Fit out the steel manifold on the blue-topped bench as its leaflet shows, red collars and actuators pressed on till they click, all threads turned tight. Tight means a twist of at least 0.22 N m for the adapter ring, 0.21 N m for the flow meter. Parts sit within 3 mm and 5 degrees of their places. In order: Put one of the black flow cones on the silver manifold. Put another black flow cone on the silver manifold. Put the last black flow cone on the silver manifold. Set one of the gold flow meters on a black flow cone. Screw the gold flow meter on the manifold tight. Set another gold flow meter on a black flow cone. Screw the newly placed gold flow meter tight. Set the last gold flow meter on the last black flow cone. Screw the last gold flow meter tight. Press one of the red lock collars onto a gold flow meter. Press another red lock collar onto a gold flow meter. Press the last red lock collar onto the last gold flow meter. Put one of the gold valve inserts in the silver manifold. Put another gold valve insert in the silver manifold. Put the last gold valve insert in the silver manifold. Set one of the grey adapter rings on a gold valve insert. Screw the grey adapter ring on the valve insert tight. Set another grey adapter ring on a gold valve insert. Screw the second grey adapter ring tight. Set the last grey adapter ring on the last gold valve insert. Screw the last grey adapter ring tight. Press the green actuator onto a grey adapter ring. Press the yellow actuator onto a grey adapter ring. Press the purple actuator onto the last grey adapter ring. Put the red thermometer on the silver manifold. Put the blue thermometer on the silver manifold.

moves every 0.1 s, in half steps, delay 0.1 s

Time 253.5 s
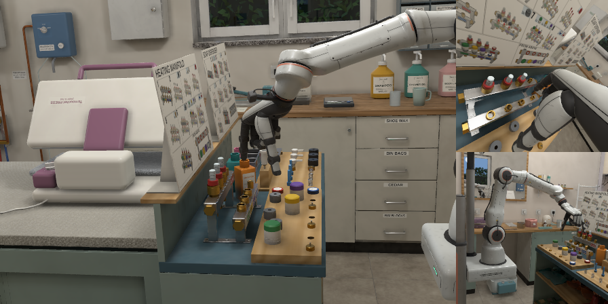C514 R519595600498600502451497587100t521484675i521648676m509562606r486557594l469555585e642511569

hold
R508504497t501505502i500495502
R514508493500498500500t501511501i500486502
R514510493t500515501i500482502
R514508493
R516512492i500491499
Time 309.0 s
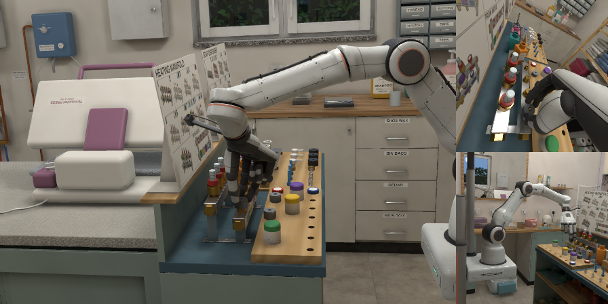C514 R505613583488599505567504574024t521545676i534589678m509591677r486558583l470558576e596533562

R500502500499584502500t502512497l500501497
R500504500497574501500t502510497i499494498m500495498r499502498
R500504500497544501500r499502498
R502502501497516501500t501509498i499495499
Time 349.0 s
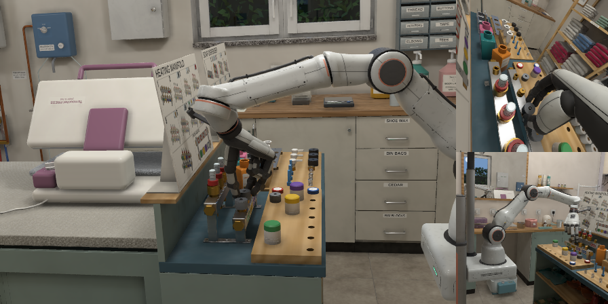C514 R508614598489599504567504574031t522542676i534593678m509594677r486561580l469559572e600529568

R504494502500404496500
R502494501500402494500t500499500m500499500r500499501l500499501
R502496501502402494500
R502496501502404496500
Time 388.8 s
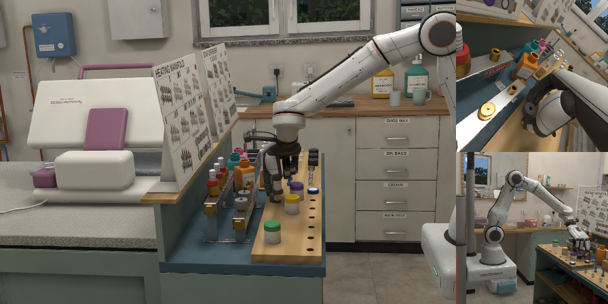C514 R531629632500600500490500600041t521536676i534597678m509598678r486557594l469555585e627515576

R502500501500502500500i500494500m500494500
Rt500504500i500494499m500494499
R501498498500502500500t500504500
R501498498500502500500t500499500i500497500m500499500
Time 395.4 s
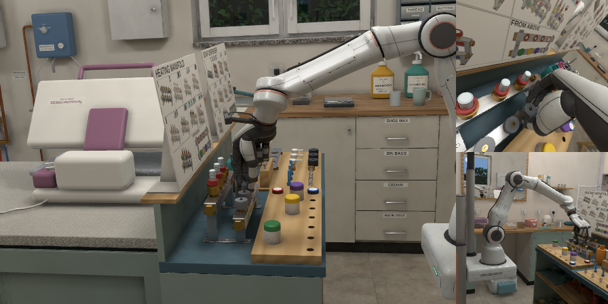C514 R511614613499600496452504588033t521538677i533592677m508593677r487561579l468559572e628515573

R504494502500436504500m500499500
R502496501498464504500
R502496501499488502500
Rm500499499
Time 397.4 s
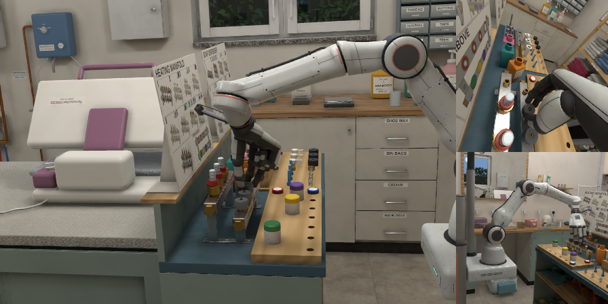C514 R510613613488599506570504571025t521544676i534590678m509591678r486560580l469559573e600530573

R501502498497576501500t501506498i499496498m500496498
R501502498497568501500t501505499i499497499m500497499
R501502498497542501500
R501502498t500509498i499495499m499495499
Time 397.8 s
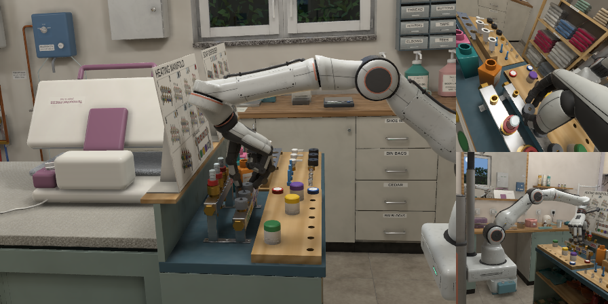C514 R510613613490599511595506531026t522543676i534590678m509591677r486561579l469559572e589541577

Rt500510497
hold
Rt500506498i499496499m500497499
Rt500502500i500499500m500499500
R503500499498492499500t500499500i500501500m500501500
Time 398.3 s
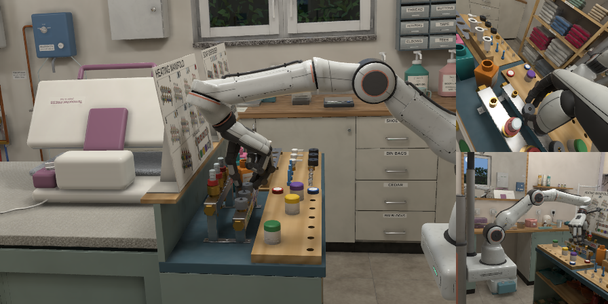C514 R510613613491599511595506530026t522544676i534590678m509591678r486561579l469559572e588541577

R503500499498466499500t500499500i500501500m500501500
R503500499501440498500t500498500i500502500m500502500
R504498500501426498500m500502500
R504496502499420497500i500501500
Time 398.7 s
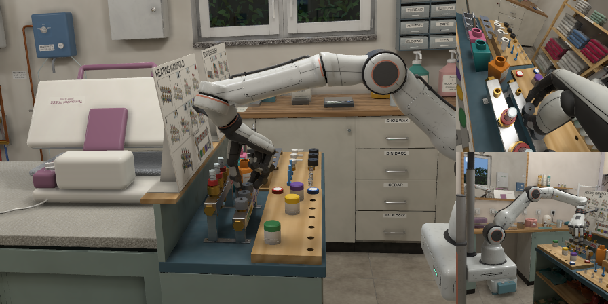C514 R510614613489599506577504564031t522541676i534593678m509593678r486561579l469559572e597532574

R503494503500416496500
R501494503500416496500m500499500
R501496503502414496500t500499500r500498505l501497503
R502496501502414496500t500498500m501500500r500499505l501497504
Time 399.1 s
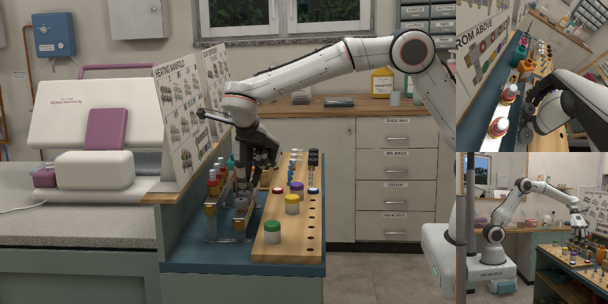C514 R510614613492600499524503597031t522541676i534593678m509593678r486560580l469559573e612521572

R502496501502414496500r500499505l501497504
R502496501502414496500r500499503l500499502
R504494502501418498500r500499503l500500502
R504494502502424501500m499500500
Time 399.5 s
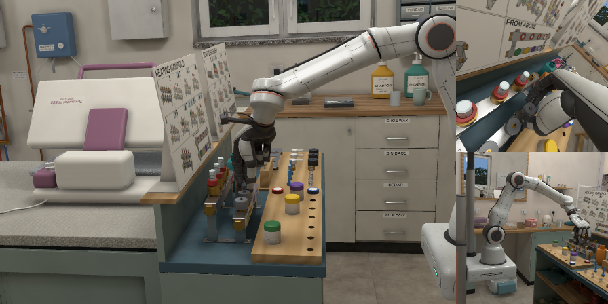C514 R511614613499600495461504592034t522539676i534593678m510594678r486558586l469556577e626515573

R502494501501434503500r500500502l501500502
R502496501500444504500m499499500l501500502
R503496503498468504500m500499500
R503496503
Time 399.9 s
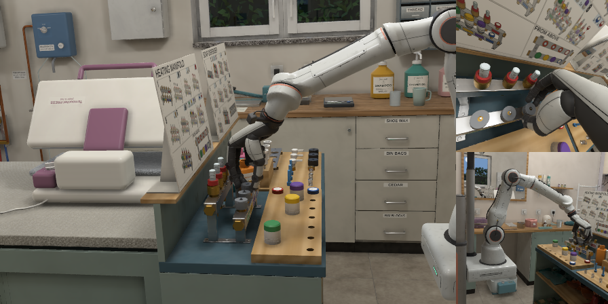C514 R511614613500600495429503570033t522539676i534593678m508594678r486558588l470556580e633513574

hold
hold
Rt500501501i499496500m500497500r500499506l500499505
R502498501500506500500t500504501m500496500
R503498499500524500500t500504500m500499500
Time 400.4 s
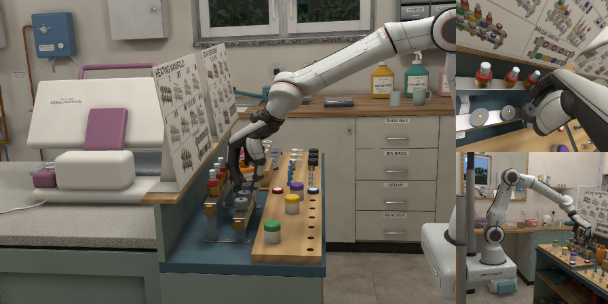C514 R511613613499600495429503570033t522539676i534593678m509593678r486558589l470556581e633513574

R503500499500544500500t500504499i500498499m500498499r499500500l501500500
R503500499502562501500t500502499m500497499r499500500l501500500
R503500499502574501500m500498499
R503498499499580502500t500505499i499496499m500497499r500500499l500501499
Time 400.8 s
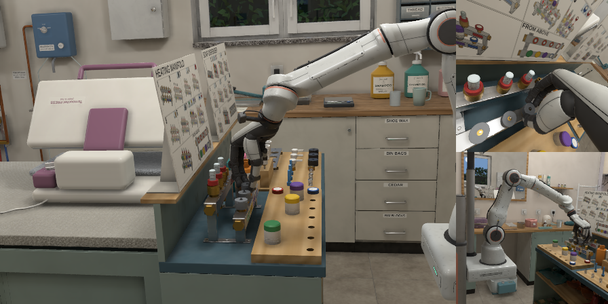C514 R511614613496600495460503591028t522543676i534591678m509592678r485557594l470555584e627515572

R503498499498584504500t500509498i499494499m500496498r500500496l501501497
R503500499498586504500t501513497i499492499m500494498l501501496
R503500499498586504500i499493498r500500496l501501496
R503500499498584504500t501511497r500500496l501501496
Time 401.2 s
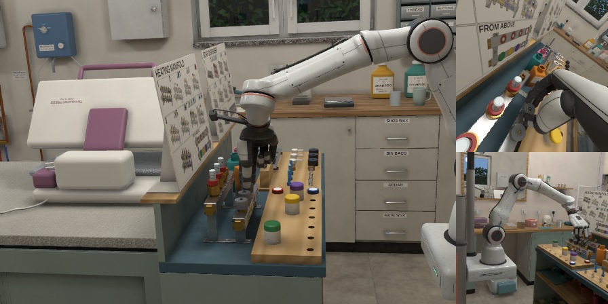C514 R510613613490599499522504597026t521544676i534590678m509592678r486557590l470556581e612521572

R501500498499584502500t501509498i499495499m500496499r500501496
R501500498499584502500t501508498i499496499m500497499r500501496l500501497
R501502498499580502500t501507498r500501496l500501497
R501502498499576502500t501506499i499496499m500497499r500501496l500501497
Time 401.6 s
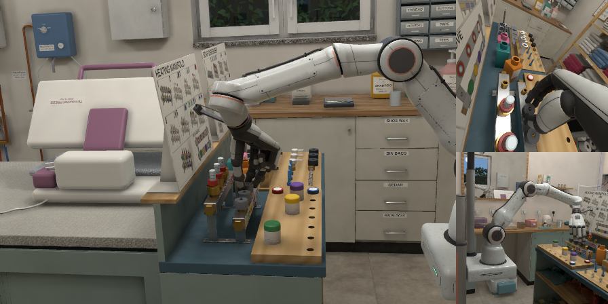C514 R510613613488599507576505565026t521544676i534590678m509592678r486558585l470558577e596533574

R500502500497568501500t501505499i499497499m500498499r500501497l500501497
R500502500497542501500r500502498l500500499
Rt501505499r500501500
Rl501499501
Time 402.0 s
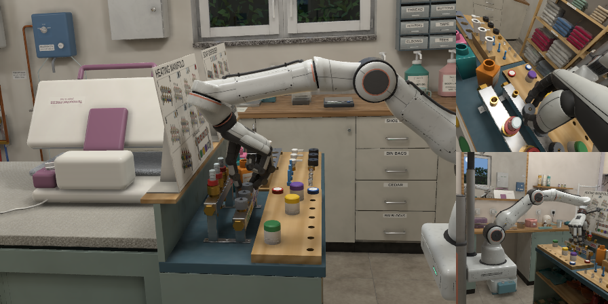C514 R510613613491599511595506530027t521543677i534590678m509592678r486560582l469558574e588541577

Rt501506499
Rt501505499i499497499
Rt500502500i500499500m500499500l500501500
R503500499500494500500t500499500i500501500m500501500
R503500499500468500500t500498500m500502500
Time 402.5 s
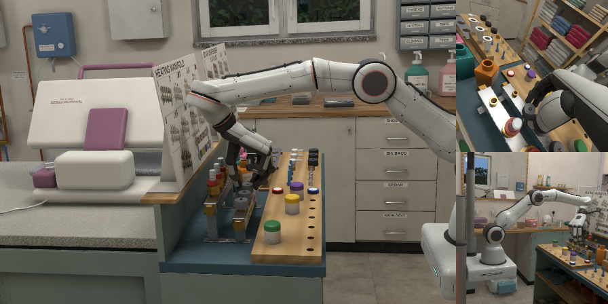C514 R510613613491599511595506531027t521543677i534590678m509592678r486560582l469558575e589541577

R504498500501440498500t500498500i500502500m500503500
R504496502501426498500t500498500i500502500
R504494502499420497500i500502500
R502494501500418496500m500499500
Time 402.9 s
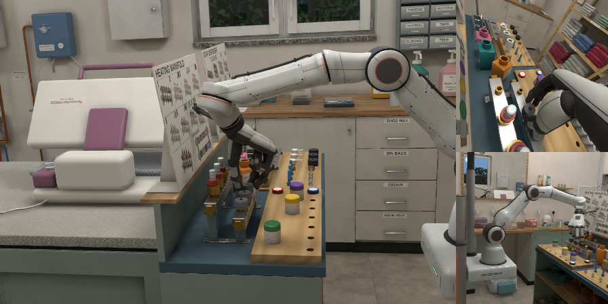C514 R510614613489599505572504570032t521540677i534593678m509595678r486560582l469559575e601529573

R502494501500416496500t500499500r500499503l500499502
R502496501500416496500l501497507
R504496502502414496500r500496505
R502496501503416497500r500497505l501499505
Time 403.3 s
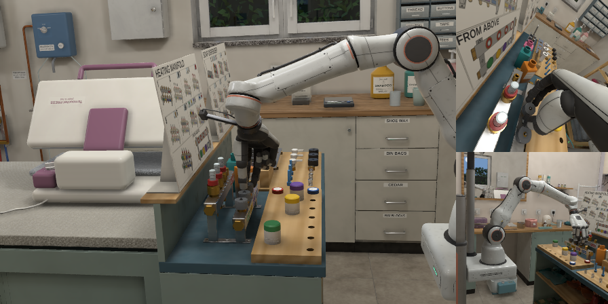C514 R510614613493600498516504599033t521539677i534594678m509594678r486559585l469556579e616519572

R502494501502416496500r500499504
R502494501501418498500
R503494503502422501500r500501502
R504496502501434503500
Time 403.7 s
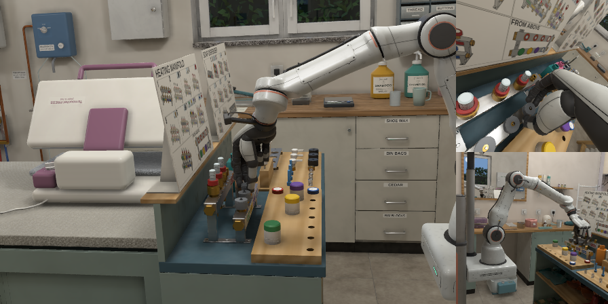C514 R511614613499600495455504589033t521539677i534594678m509594678r486556590l470556582e629514573

R502496501500446504500
R501496503498468504500
hold
R502496501
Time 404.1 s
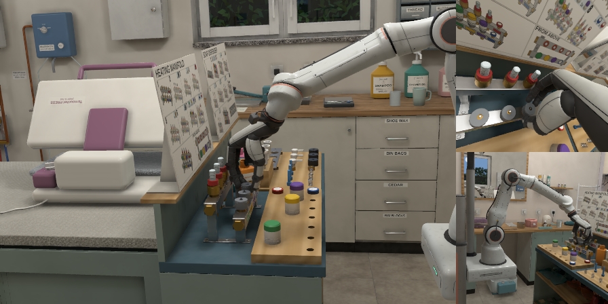C514 R511614613500600495428503570033t521539677i534594678m509594678r486557591l470556582e633513574

hold
Rt500504500i500496500m500498501r500500503l500499502
Rt500504499i500498499m500499500
R502498501500506500500t501511497i499495498m500496498r500501499l501500500
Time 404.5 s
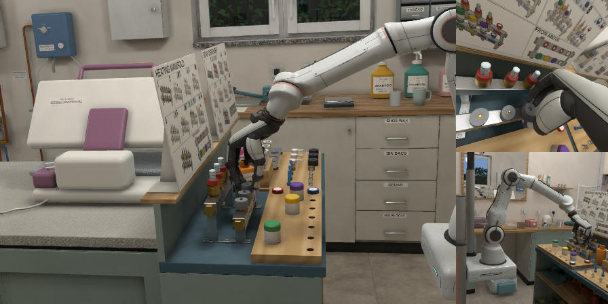C514 R511614613499600495428503570032t521540677i534593678m509594678r486557592l470556583e633513574

R503498499500524500500t501511497i499496499m500495498r500500496l501501496
R503498499500544500500
R500498500502562501500t501513497i499493499m500494498r499500496l501501496
R500498500502574501500t501515496i499491497m499492497r499500496l501501497
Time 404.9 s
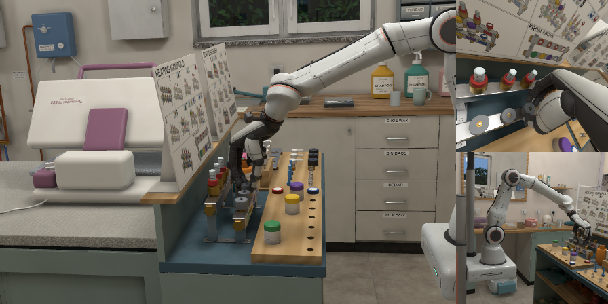C514 R511614613498600495447503585026t521544676i534591678m509592678r486557590l470556580e629514573

R502498501499580502500r500501496l501501497
R502500501498584504500t502516496i498491498m499492498r500501496l500501497
R502500501498584504500t502515496i498492498m500493498r500501496l500501497
R503500499498586504500i499493498m500494498r500501496l500501497
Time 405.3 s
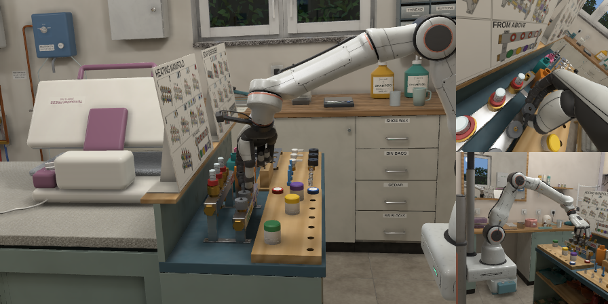C514 R511614613491600497506503600025t521544676i534590678m508591677r486558585l470558576e616519572

R503500499499584502500t501513496i499494498m500495498r500501497l500501497
R503500499501584503500t501511497m500496498r499501497
R502500501501584503500t501510498i499495499m500496499r499502498l500501498
R502500501498582504500
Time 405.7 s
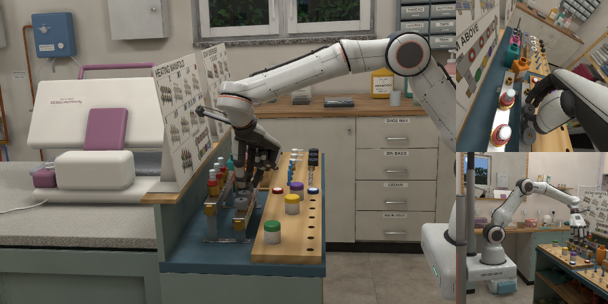C514 R510613613488599505565504576026t521544676i534590678m508591677r486559581l469559573e600530573

R500500500497576501500m500497499r500502499
R500502500497566501500t501510498i499496499r500502499
R500502500497542501500t501508498i499497499m500498499
Rt501506498
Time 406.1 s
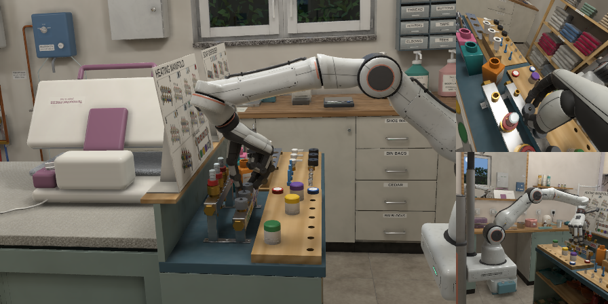C514 R510613613490599511594506533026t521544677i534590678m509592677r486561579l469560572e589541577

R502502501498502499500
Ri500497499l500500501
Rt501509498i499496499
Rt501508498i499497499
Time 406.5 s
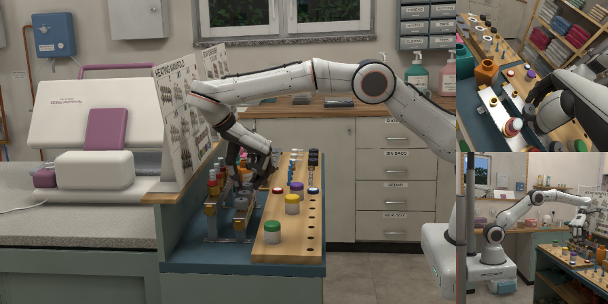C514 R510614613491599510595506530026t521543676i534590678m509591677r486561579l468560572e588541578

Rt500503500i500499500m500499500l501500500
R503500499500494500500t500499500i500501500m500501500
R503498499500468500500t500498500i500501500m500502500
R504498502501440498500t500498500i500502500m500502500
R504496502501426498500
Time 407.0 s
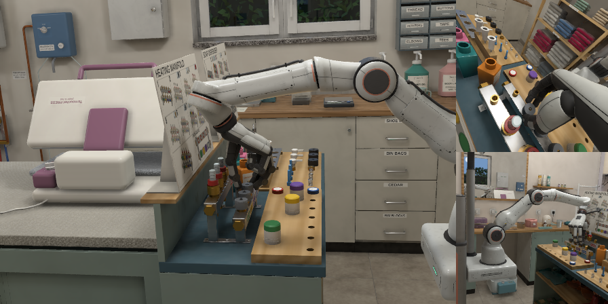C514 R510614613490599508589505546030t521542676i534592678m508593677r486561579l469560572e593536575

R504496502501420498500
R503496499499416497500m500499500
R502494501500414496500
R502494501502414494500t500499500i500501500r500499502l500499502
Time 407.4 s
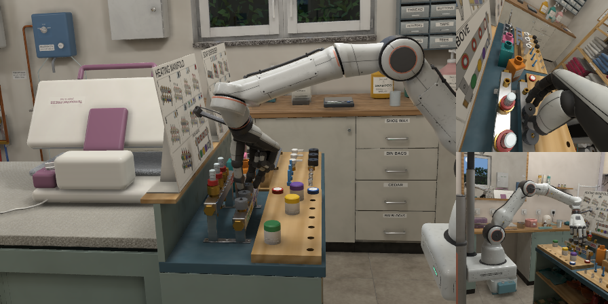C514 R510614613490599501547504588031t521540677i534592678m508593677r486561579l469560572e608524572

R502494501502414494500
R502496501502416496500r500499502
R502496501501416498500r500499502l501499501
R502496501501418498500
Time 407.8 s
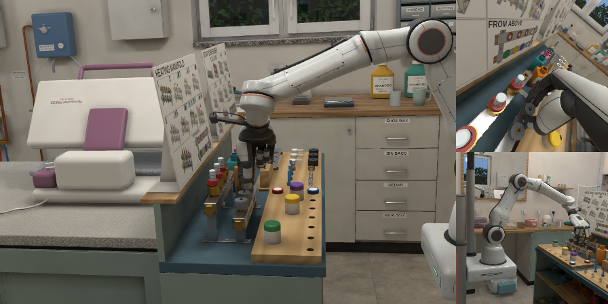C514 R511614613496600496483503599032t521540677i534593678m508593677r486560582l468559574e623516572

R504494502502424501500
R504494502500434504500
R504494502498446504500
R502496501498468504500
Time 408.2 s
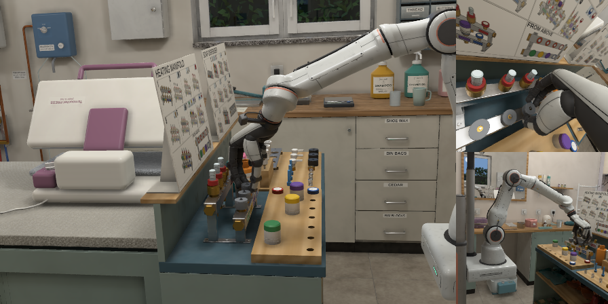C514 R511614613500600495435503576033t521540677i534593678m508593677r486559583l469558575e632513573

hold
R502496501
hold
R502498501t501503500i500498500m501501500r500498511l501498510
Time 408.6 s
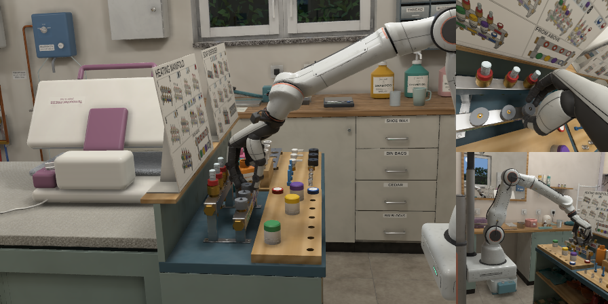C514 R511614613499600495428503570033t521540677i534593678m508593678r486559583l469558575e633513574

R502498501500502500500i500499500m500499500
R502498501500506500500t501512498i499495499m500495499r500499506l501499505
R503500499500524500500t502520495i499491498m500490497r500501496l501501497
R503500499500544500500t502521493i498490497m500490496r500500496
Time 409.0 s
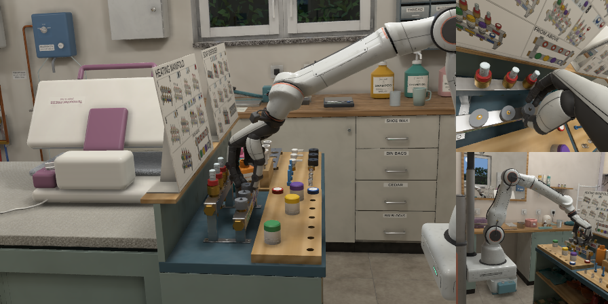C514 R511614613499600495432503573027t521543676i534591678m509592678r486557592l470556583e633513573

R500498500500562500500t502519494m500490496r500500496l501501496
R500498500500574500500t501516495m499490497r500501496l501501497
R500498500501580503500t501515496i499492498m499491497r500501496l500501497
R502498501501584503500m500492498r499501496l500501497
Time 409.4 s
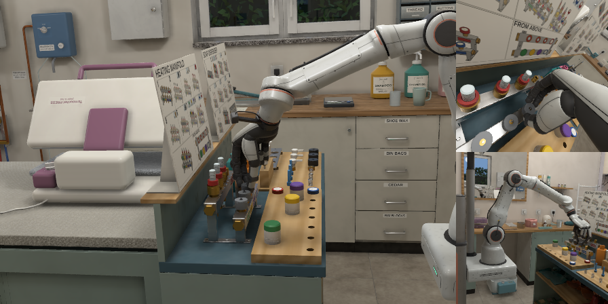C514 R511614613495600496474503597026t521544676i533590677m509591677r486558586l470557578e623516572

R502500501498584504500t501515496i499493499r499501496l500501497
R502500501498586504500t501514496i499494499m500493498r499501496l500501497
R502500501498586504500t501512497i499495499m500494498r500501497l500501497
R503500499498586504500t501511497i499496498r500502498
